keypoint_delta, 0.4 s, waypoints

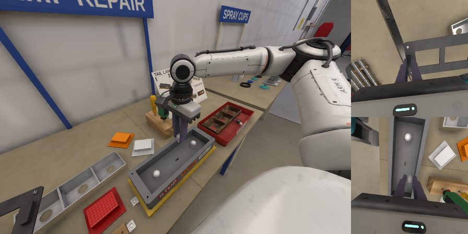R 16 344 325, 0 100 1, -68 -1 73, 22. L -607 309 -104, 0 100 0, 85 0 53, 11. Base. Camera 474, 0 61 80, 100 0 0

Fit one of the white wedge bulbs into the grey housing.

R492537459494499504505500492 L500500500491499494510500506 B500500500
